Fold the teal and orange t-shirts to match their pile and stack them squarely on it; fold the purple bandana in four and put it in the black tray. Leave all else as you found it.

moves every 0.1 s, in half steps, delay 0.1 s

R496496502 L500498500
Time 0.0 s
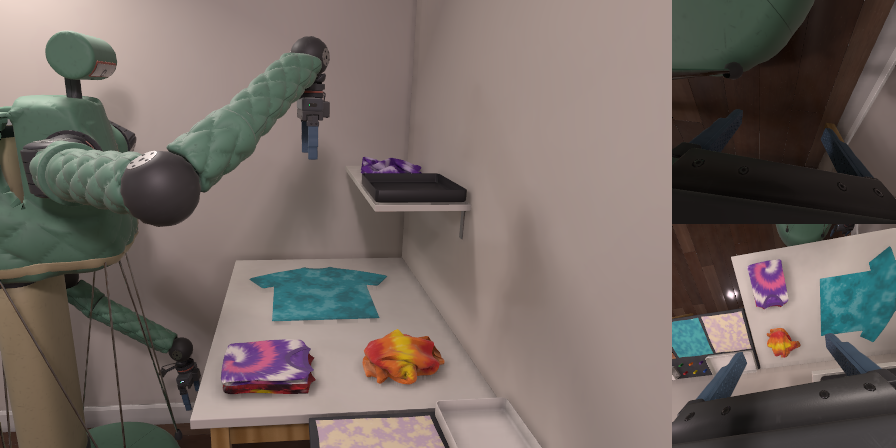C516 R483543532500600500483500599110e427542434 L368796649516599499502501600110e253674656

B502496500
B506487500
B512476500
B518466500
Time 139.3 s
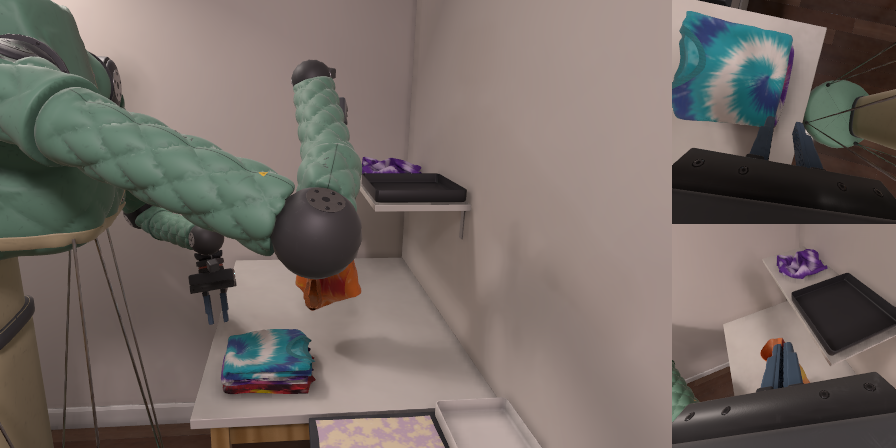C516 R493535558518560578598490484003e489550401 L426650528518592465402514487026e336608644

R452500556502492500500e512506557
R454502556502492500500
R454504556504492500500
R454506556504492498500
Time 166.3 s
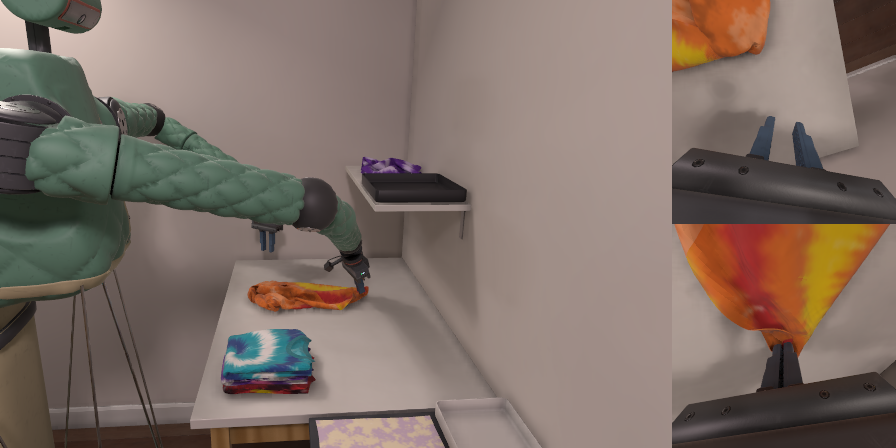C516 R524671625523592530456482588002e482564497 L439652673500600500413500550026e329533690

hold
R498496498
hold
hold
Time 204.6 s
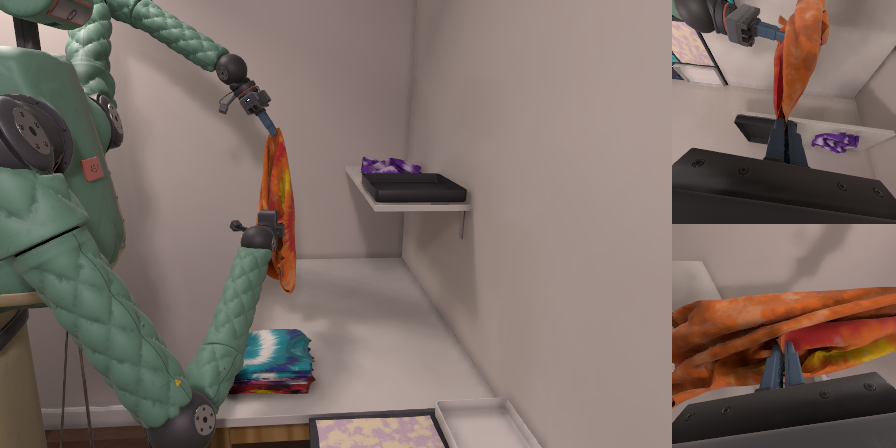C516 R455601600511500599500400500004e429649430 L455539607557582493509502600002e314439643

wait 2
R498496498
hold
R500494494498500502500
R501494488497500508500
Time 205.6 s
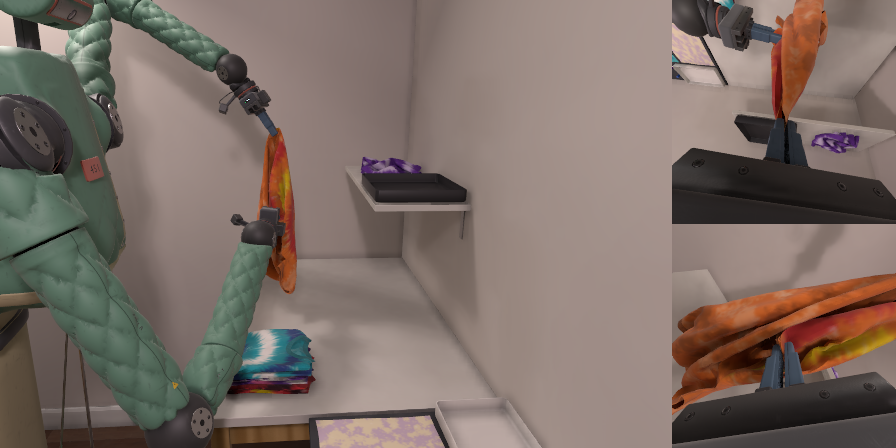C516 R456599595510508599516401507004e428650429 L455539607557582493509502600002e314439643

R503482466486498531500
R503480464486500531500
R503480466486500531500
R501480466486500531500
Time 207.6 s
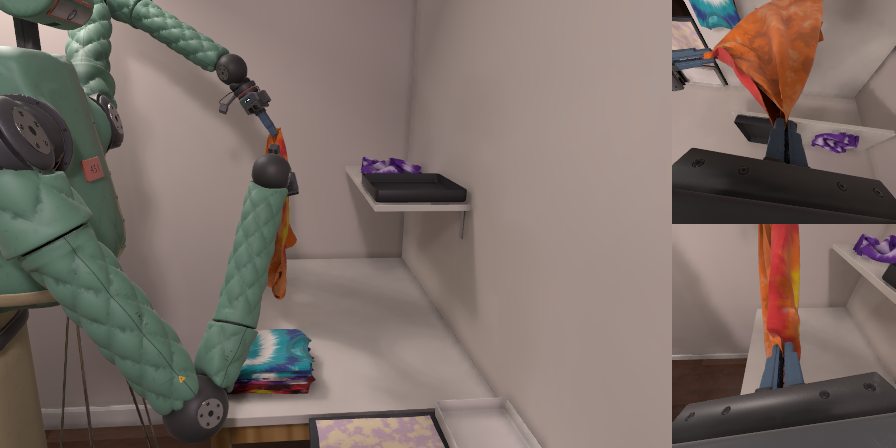C516 R460575560495548587598485514004e434646439 L455539607557582493509502600002e314439643

R498480480495506516500
R499484484497504510500
R499490490498504506500
R498496496
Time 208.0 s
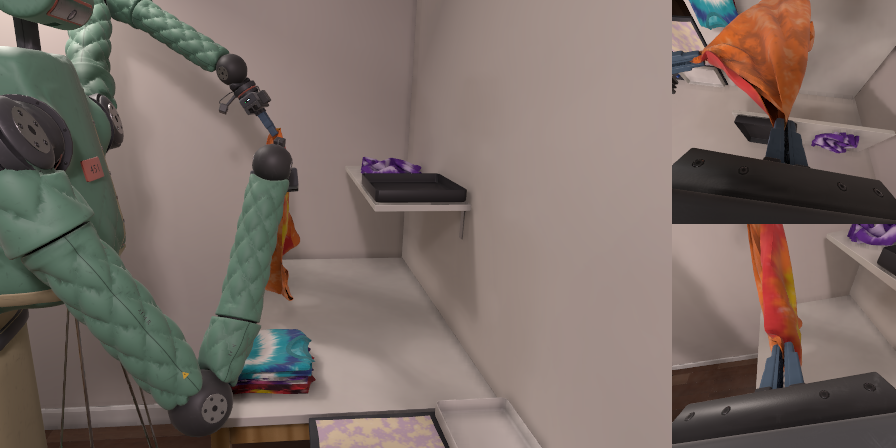C516 R460572558494550586599494510004e435646441 L455539607557582493509502600002e314439643

hold
hold
hold
hold
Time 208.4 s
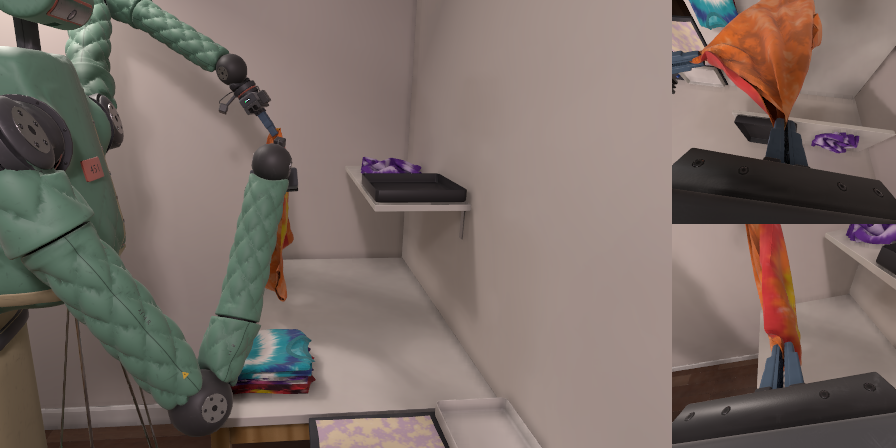C516 R460572558494550586599494510004e435646441 L455539607557582493509502600002e314439643

Re534482473
Re560468443
Re567458435
Re567454437
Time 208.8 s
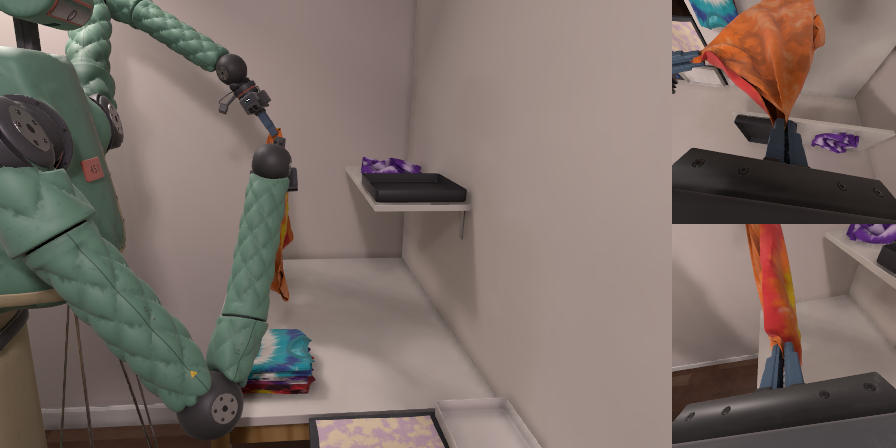C516 R460572558494550586599494510004e445640431 L455539607557582493509502600002e314439643

R498496496e564452441
Re562448443
Re560444445
Re558442447
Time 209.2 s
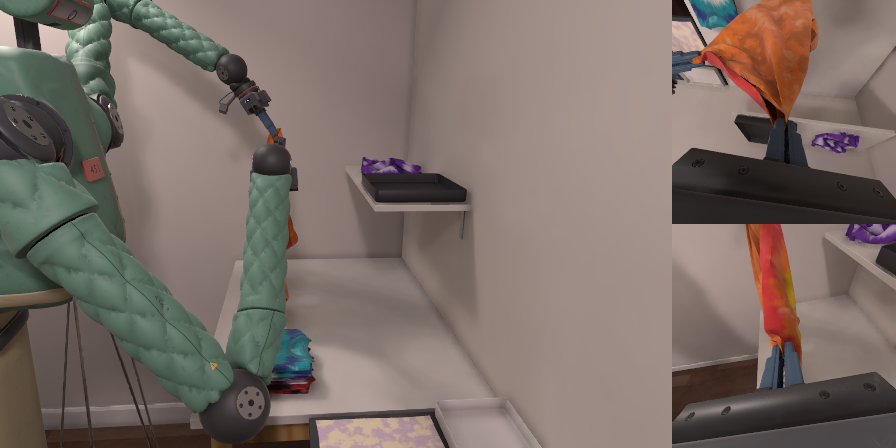C516 R460572558494550586599494510004e458629418 L455539607557582493509502600002e314439643

Re556438449
Re552436452
Re551432456
Re549432458
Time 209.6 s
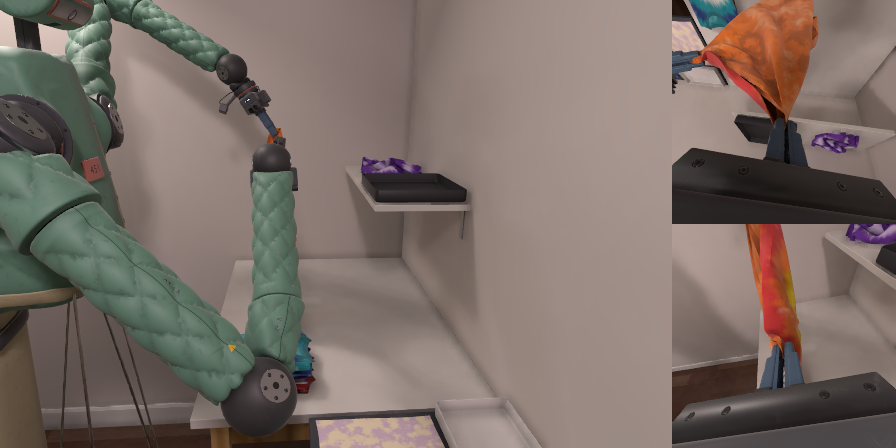C516 R460572558494550586599494510004e470616407 L455539607557582493509502600002e314439643

Re547428462
Re545426464
Re544426467
Re540426471
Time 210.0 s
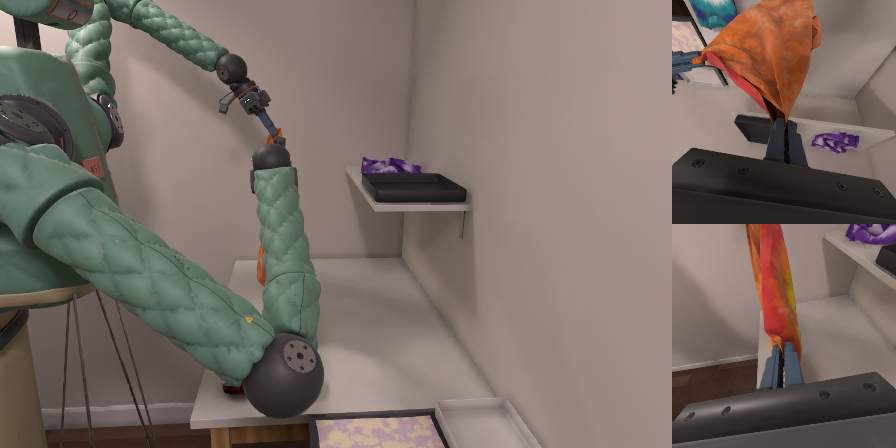C516 R460572558494550586599494510004e479600399 L455539607557582493509502600002e314439643

Re538422473
Re534424477
Re533422479
Re531420482
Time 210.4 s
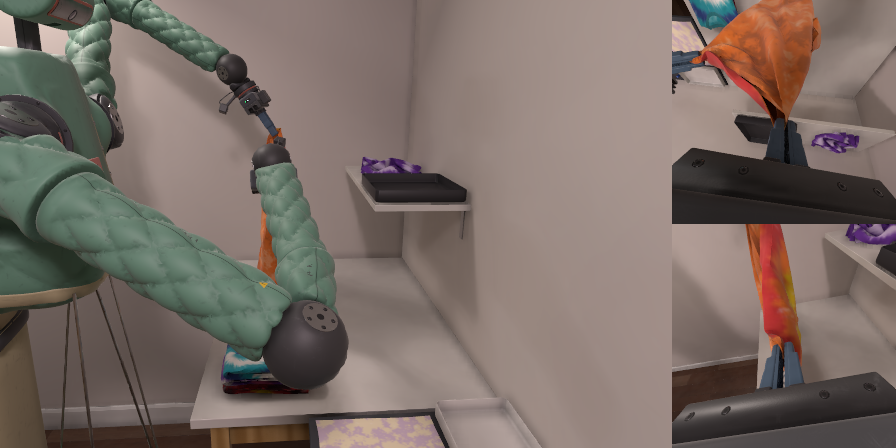C516 R460572558494550586599494510004e487584393 L455539607557582493509502600002e314439643

Re527422486
Re525422488
Re523420490
Re517438493
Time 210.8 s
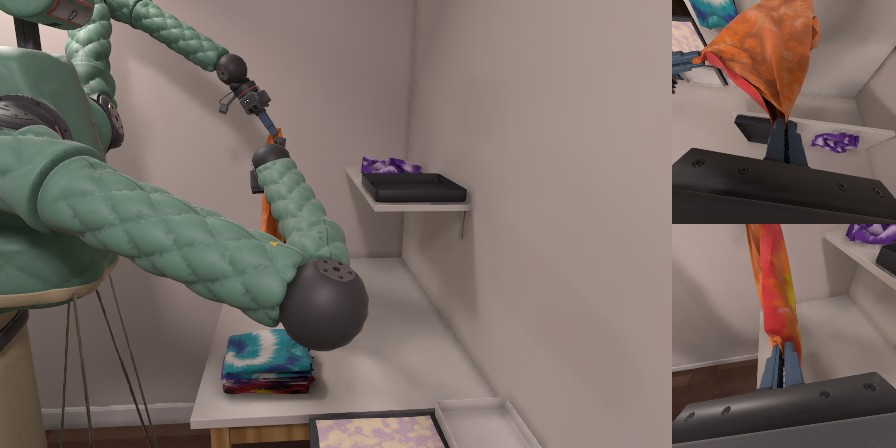C516 R460572558494550586599494510004e492567390 L455539607557582493509502600002e314439643

hold
hold
hold
hold
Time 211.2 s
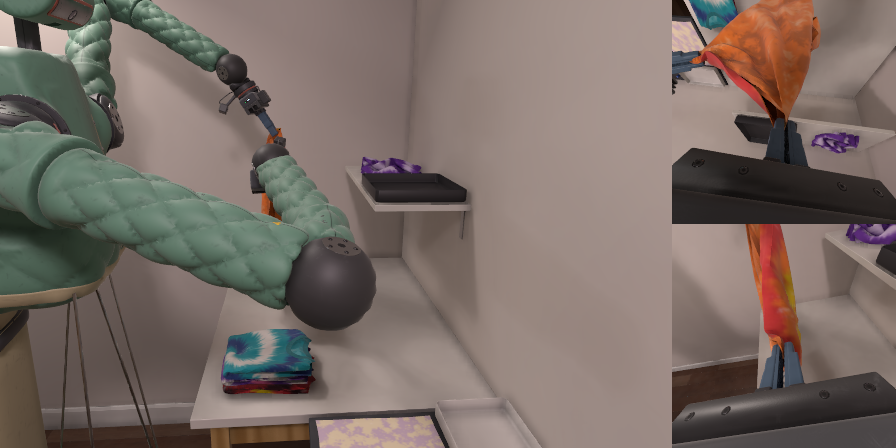C516 R460572558494550586599494510004e493563390 L455539607557582493509502600002e314439643

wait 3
R496496500 L496498502502504500500
R496492502 L494498506502508498500
R494488506498500498500 L493500513504512498500
R495484508 L491500517504514500500
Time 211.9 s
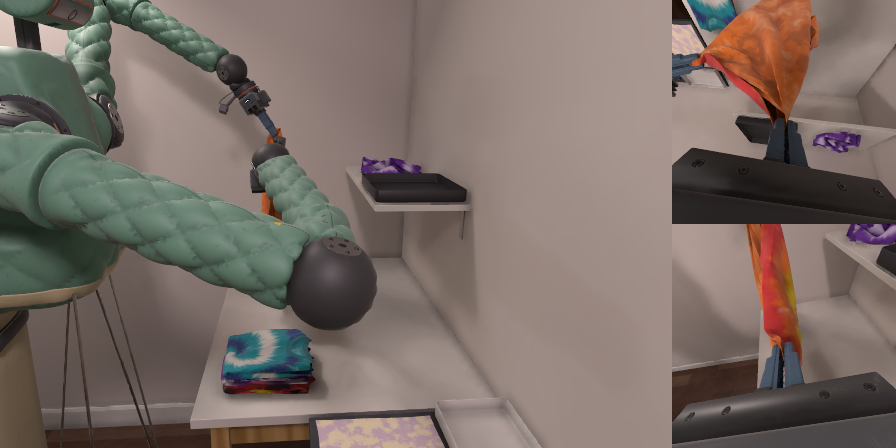C516 R460571558494550586599494510004e494562391 L455539609557582492514501599002e311444647

R493482511498500498500 L490500521506518500500
R493480511498502498500 L488502523508522497500
R493478511496502498500 L488504525508524497500
R493478511 L488504523508524497500e491562537
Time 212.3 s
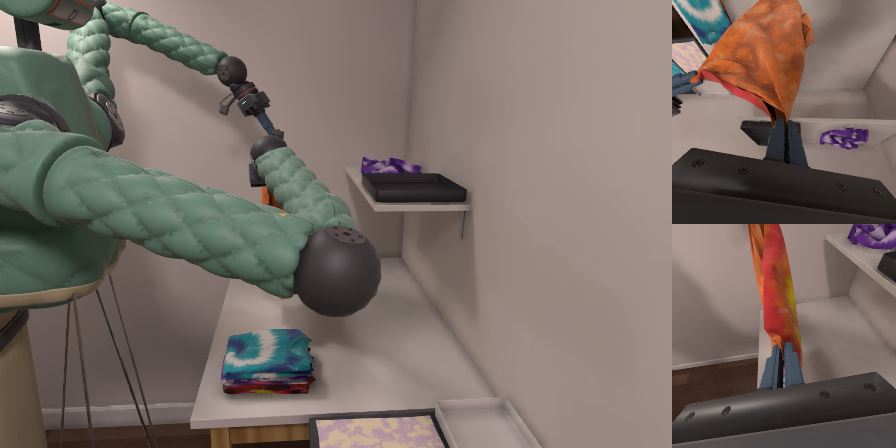C516 R459568561495552585599493510004e496560396 L453540614557581487528496596002e305458654

R493476513498500498500 L490504523508524497500e493558533
R493478513498500498500 L490502523508524497500e494558531
R491478513496502498500 L488502525508524499500e494556529
R491478513 L488502525508524499500e496552526
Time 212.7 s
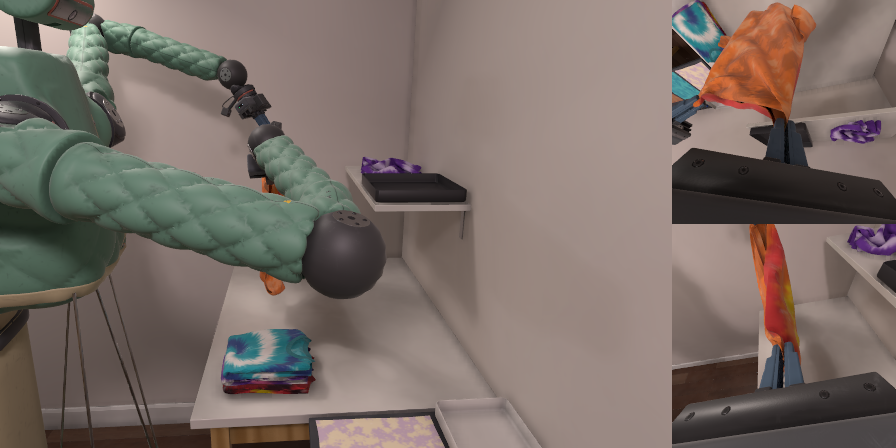C516 R458564565496554584599492510004e498556402 L451541620555581481545491589002e300469659

R491478513498500498500 L488504525508526497500e498550524
R493478513498500498500 L488504525508526497500
R493478513498502498500 L488502525510524497500
R493478511496502498500 L488502525510524497500
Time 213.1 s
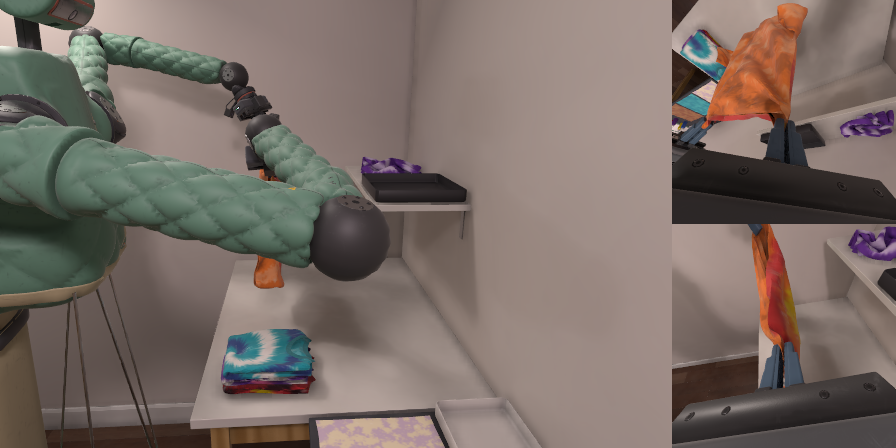C516 R456560568497556583599491509004e500552407 L449543626552582475561485578002e297477662

R493476511 L488504525508524499500
R493478513498500498500 L488504525508524499500
R493478513498502496500 L488504525508526497500
R493478513498502496500 L488502527508526497500
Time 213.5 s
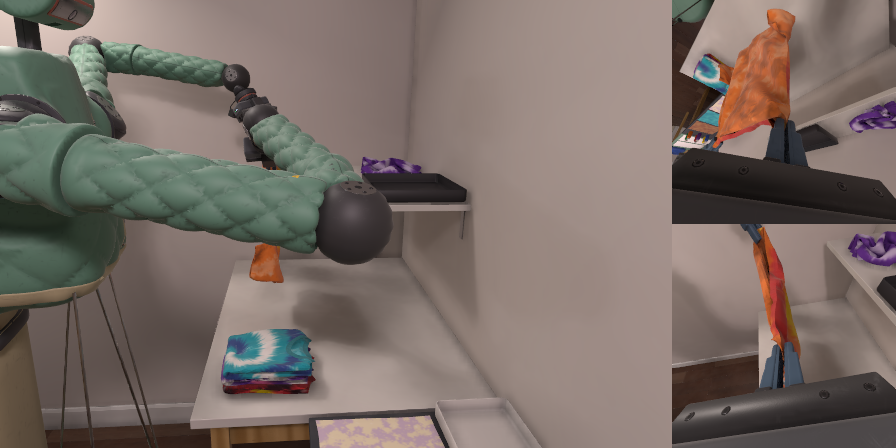C516 R455556572499558581599490509004e501548413 L447545632548583471574480564002e295484664

R491478513496500498500e506470532 L486502525508524497500
R491478511496500498500 L486502525508524499500
R493476511 L488504525508524499500
R495478510498502498500 L488504527508524497500
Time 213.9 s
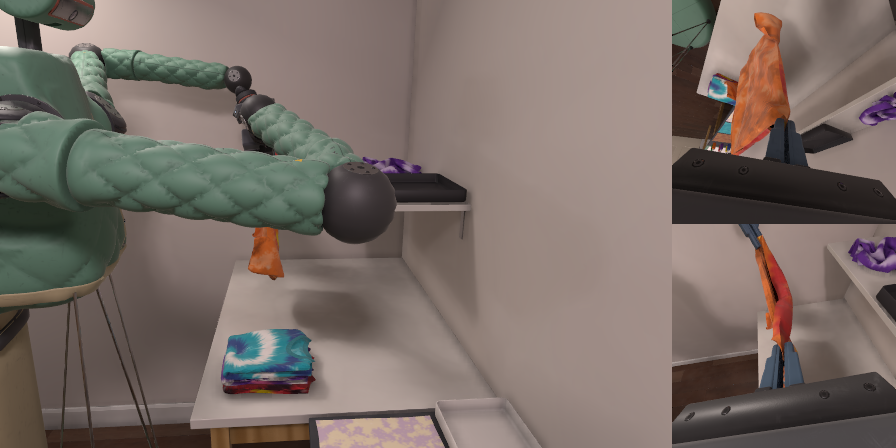C516 R454551575500560580599488508004e502542418 L444546638543584466584476548002e294489665

R495480510 L490502523508522497500
R493484509498500498500 L489500519506518498500
R494488502498500498500 L491500513506512500500
R496490500 L492498507504508500500
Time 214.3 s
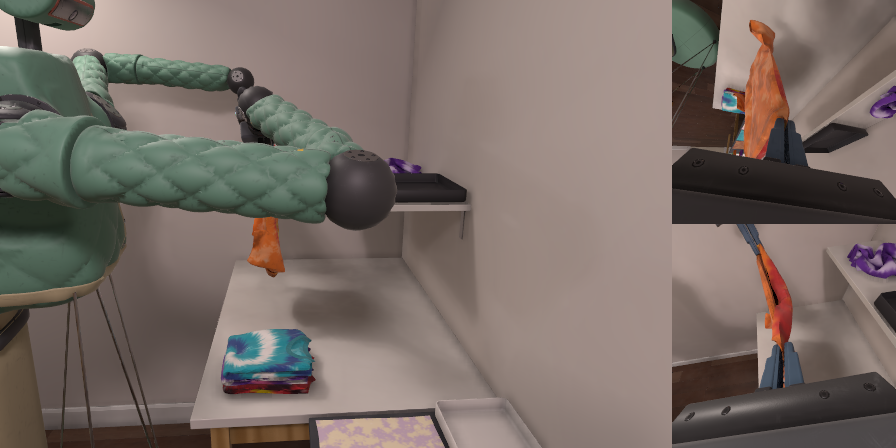C516 R453548578501561579599487508004e503539422 L443547644540584464590473534002e294491666

L496496502502504500500
R498496496 L498496500502502500500
hold
hold
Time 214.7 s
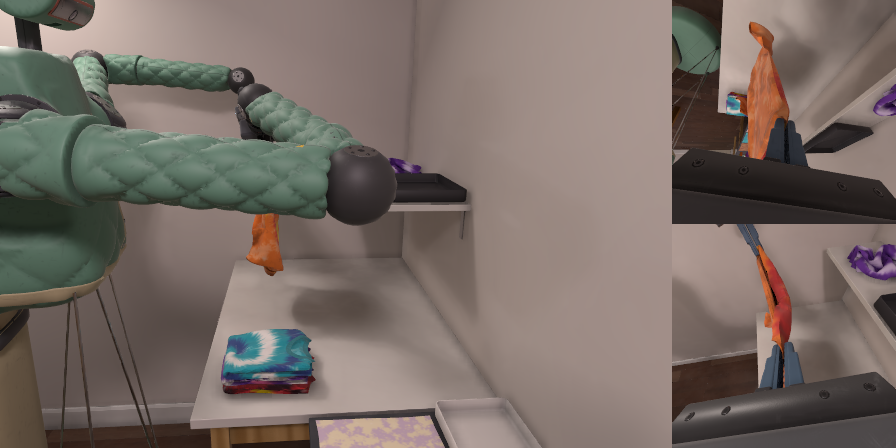C516 R453547578502561579599487508004e503538422 L442547644538585464591472531002e294492666

hold
hold
hold
hold
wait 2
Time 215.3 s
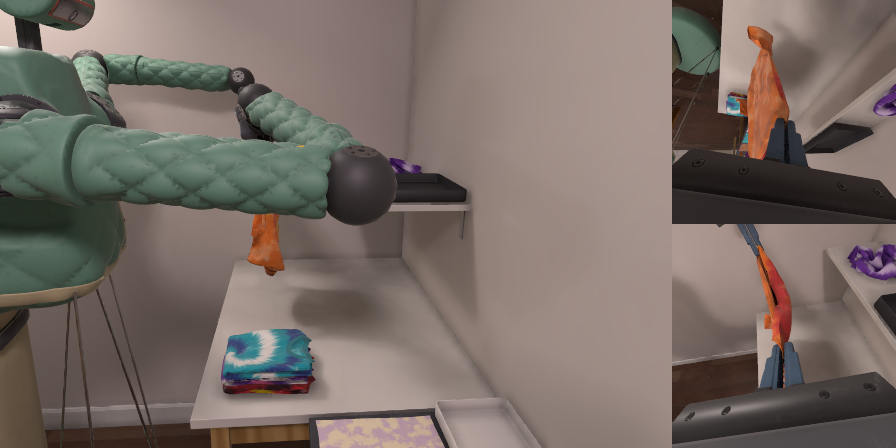C516 R453547578502561579599487508004e503538422 L442547645539585464591472531002e294492666

hold
hold
hold
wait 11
R488498495 L488498499
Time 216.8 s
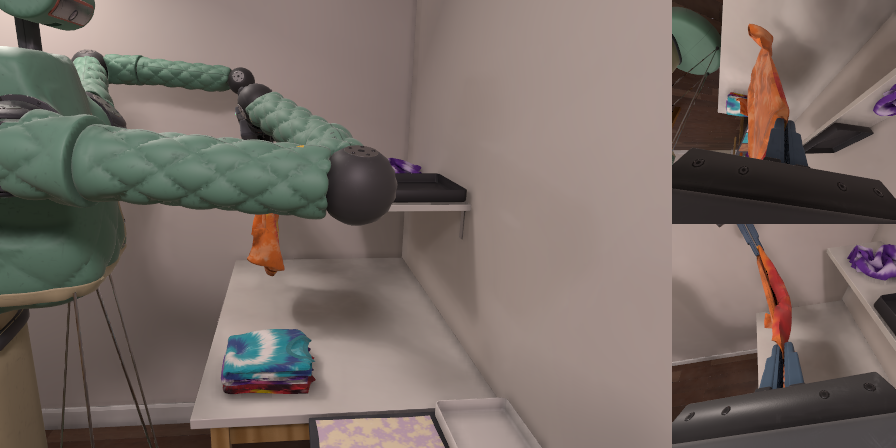C516 R453547578502561579599487508004e503538422 L442547645539585464591472531002e294492666

R476500496 L476502502
R464504497 L464504503
R456508497 L454506506
R446512496e500506532 L444512504e470482478
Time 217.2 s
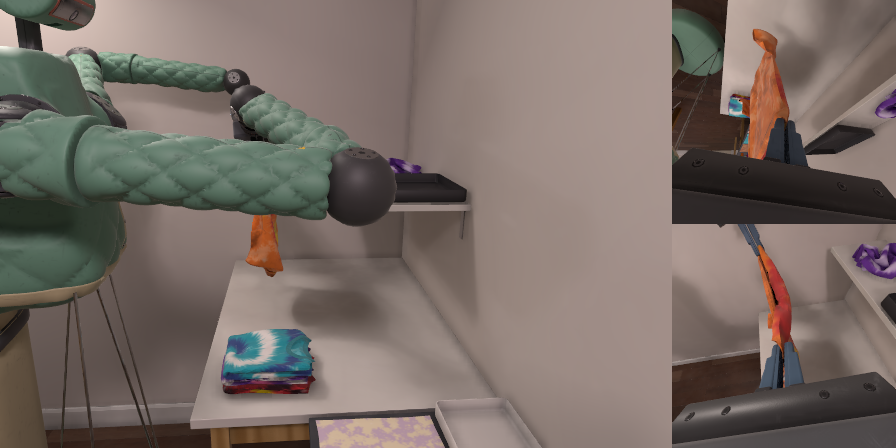C516 R447549578502561579599487508004e503540426 L436549646539585464591472531002e288489663

R435516495 L436516507e460478471
R435518495 L434518505
R437520493 L436522501
R437524491 L436524497
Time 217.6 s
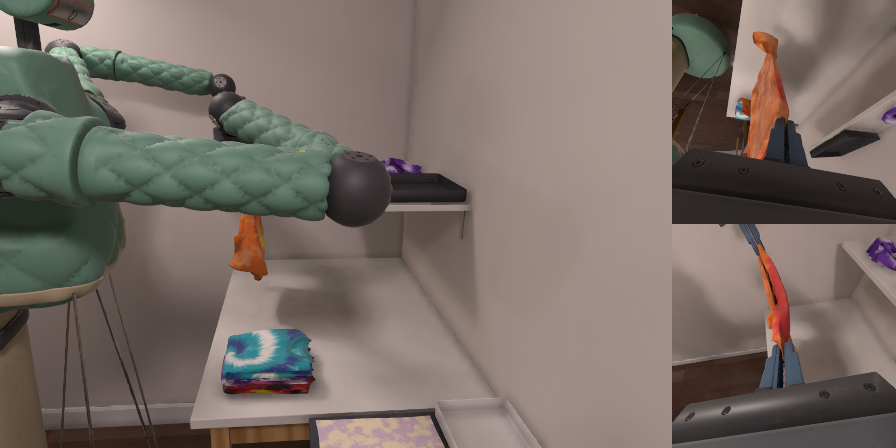C516 R433554578502561579599487508004e502543433 L423554647539585464591472531002e277484654

R441526489e493520539 L437526493
R439526487e495518537 L435528489
R435528485 L433528487
R432534483 L433532487
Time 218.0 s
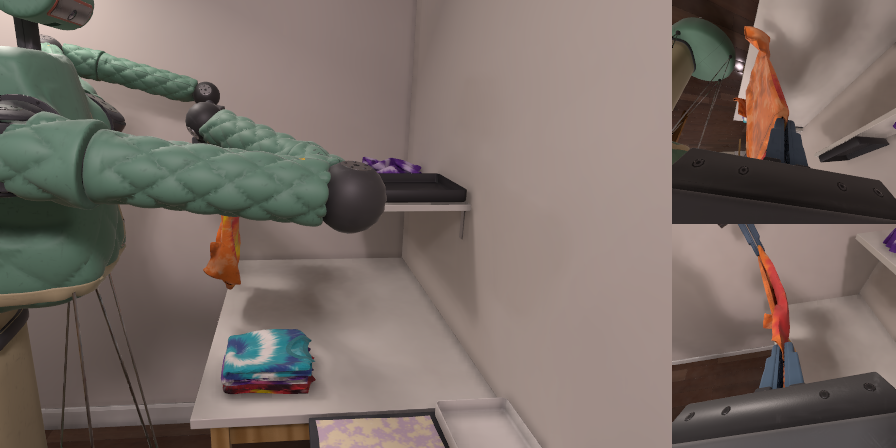C516 R420560576502561579599487508004e501548441 L409561645539585464591472531002e266482646

R437534485 L437536489e470494472
R445538488 L449540490e481494481
R457544489 L459544493e491500491
R473550490498500500500 L475548494e504506506
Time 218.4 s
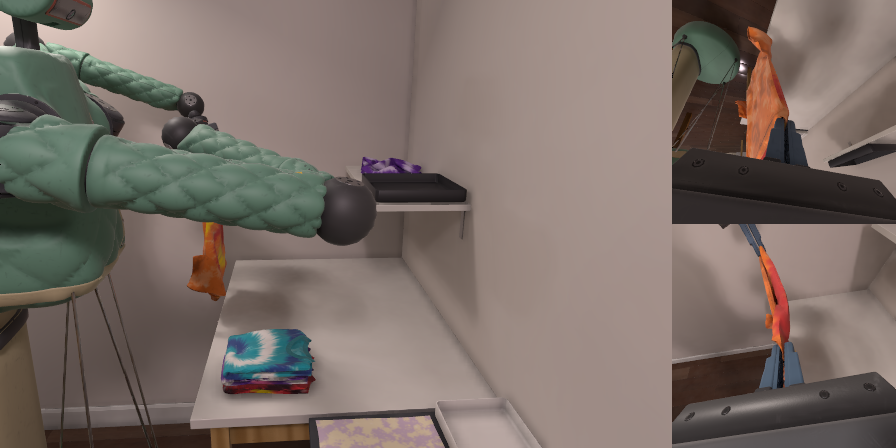C516 R408569574502561579599487508004e499557448 L398570643539585463591472531002e260481640

R483556491 L486556497e515508517
R492562495496502498500e490536501 L490564497502502502500e522508524
R494568494e490538499 L492568497e526512530
R492570495e490542495 L492566499504500500500e528512530
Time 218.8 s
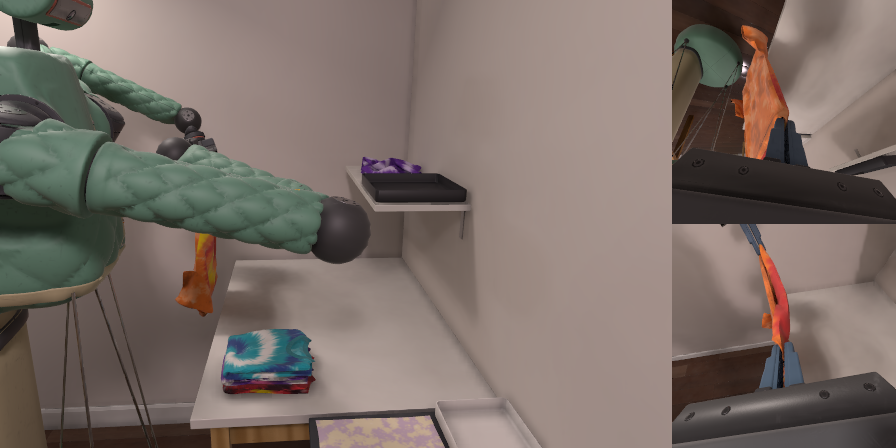C516 R406583574503563578599487507004e497566448 L396584642538585463591473530002e262483643

R496568494496500500500 L494562500504500500500e533516532
R504562496 L504558500e539518539
R514556497496500498500 L516556501504502502500
R528554500496500498500 L530552504
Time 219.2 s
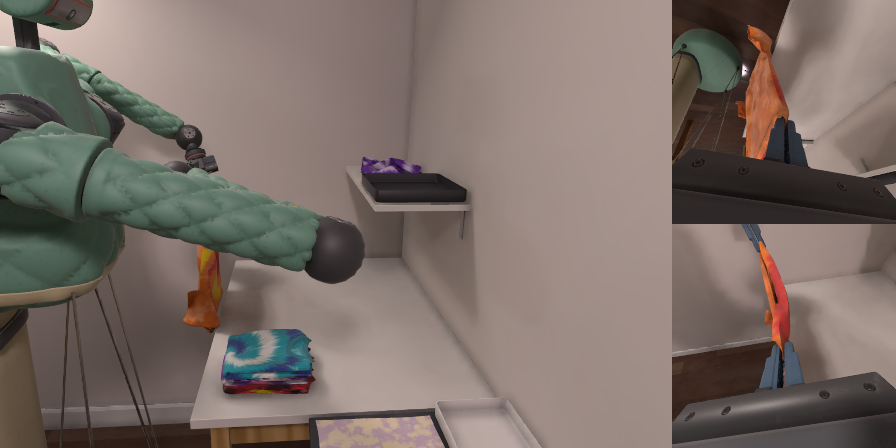C516 R406596574503564577599487508004e495573445 L397598643537585464592473529002e269486649

R540552501496502498500 L541548507
R552550504496502498500e504502470 L549546508504502500500
R557546506496500498500e506492471 L555544510
R561544505494500498500e506490471 L557542508
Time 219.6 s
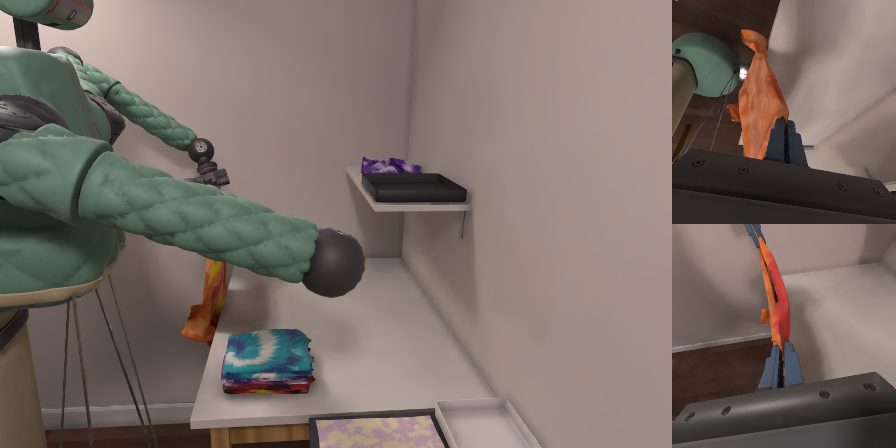C516 R417608576504566575599486508004e495575438 L408609645536586464592473528002e281493660

R558542503e504492476 L557540508504500502500
R554540504496502498500e505492482 L553536508504502502500
R550536504496502498500e505492486 L545532507
R532520502 L526518504
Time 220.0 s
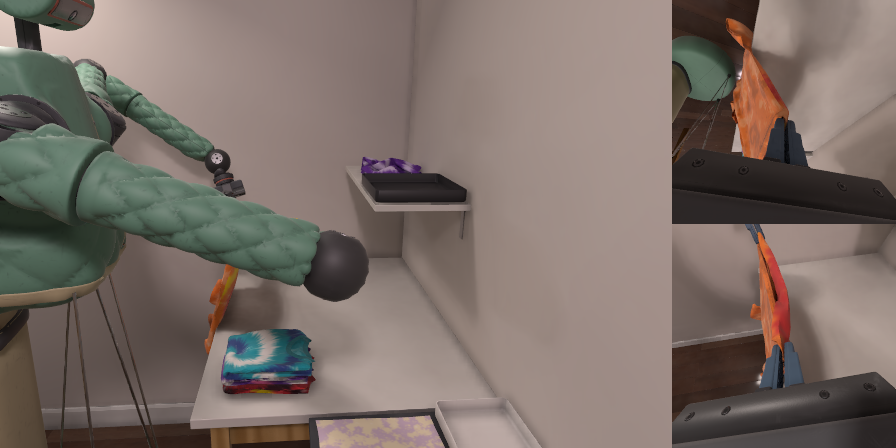C516 R429617578505568573599486508004e495574433 L420618647535587465593473527002e294501669

R512506497498500500500 L508504501
hold
hold
hold
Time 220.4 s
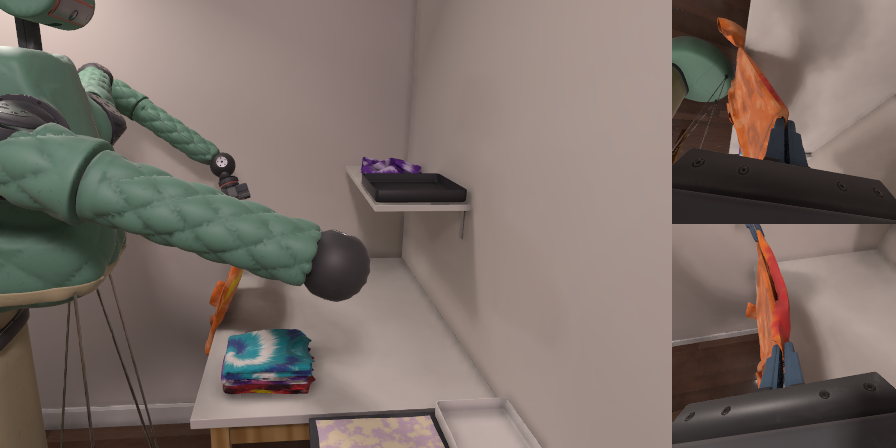C516 R430618578504569572599486508004e496574432 L421619647535587465592473527002e295502669

R524512500 L520512504
R548528504496500498500 L545526509502502502500
R561536505494502498500e506482498 L555532508504502502500
R561532505494502498500e506482500 L555532510
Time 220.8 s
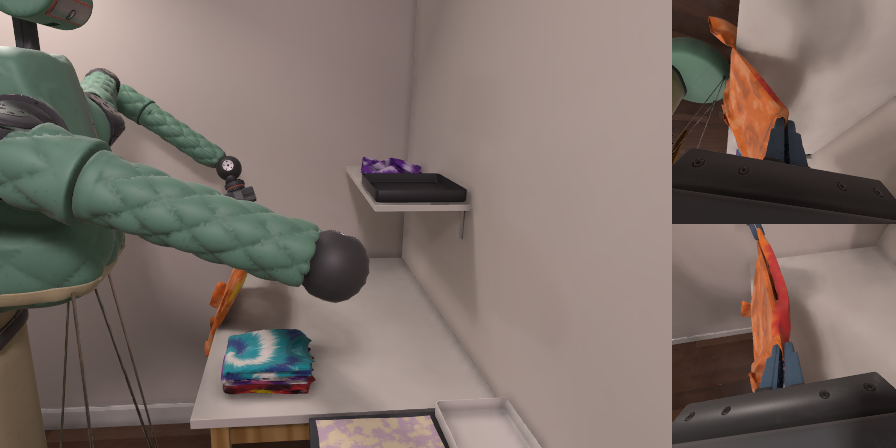C516 R438623579505570571599485508004e496573431 L429624648534587465593474526002e303508674

R559532505e506482500 L555530508504502500500
R558530503496500498500 L553526508
R558528503496500498500 L555526508504500500500
R559528505496502498500 L555526510504502500500
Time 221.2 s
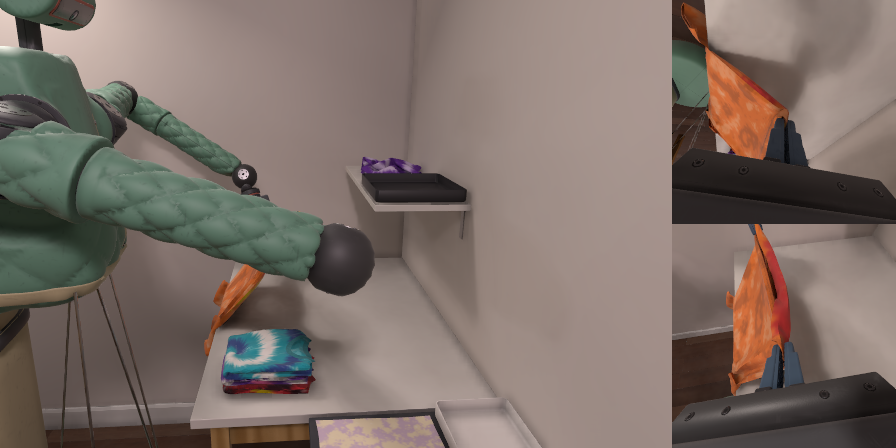C516 R451631582505572569598485508004e497570430 L442631650534588466593473524002e314518678

R561530505494502498500e505484512 L555528510504502502500
R561530505e505480516 L555530510
R561530505496500498500e505482516 L555530510
R561530505496500498500e503486516 L555528510
